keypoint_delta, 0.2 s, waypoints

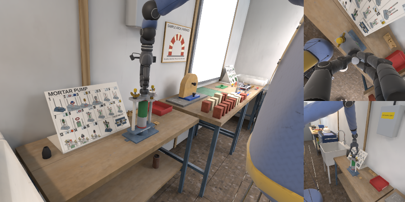R -19 221 903, 2 100 2, -11 -2 99, 13, tips 0 -19 176, 15 16 177, -15 17 178. Base. Camera 528, 3 33 94, 100 -9 0

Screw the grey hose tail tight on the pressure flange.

R499499500494501513507501488t500519491i500487495m500486494
